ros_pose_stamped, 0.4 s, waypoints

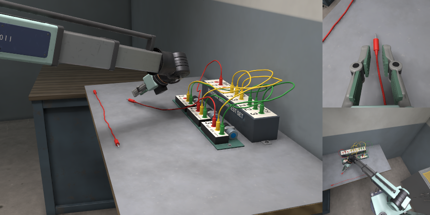R 610 462 52, -42 70 -57, 86 51 0, 19. Base. Camera 343 -805 478, 25 90 -35, 96 -27 0
pose: {position: {x: 0.6103, y: 0.4618, z: 0.0515}, orientation: {x: -0.437, y: -0.771, z: -0.229, w: 0.402}}
gripper: {position: 0.0188}
base: {forward: 0.0000, left: 0.0000, turn_left: 0.000}

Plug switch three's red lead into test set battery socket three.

pose: {position: {x: 0.5960, y: 0.4853, z: 0.0184}, orientation: {x: -0.434, y: -0.773, z: -0.227, w: 0.403}}
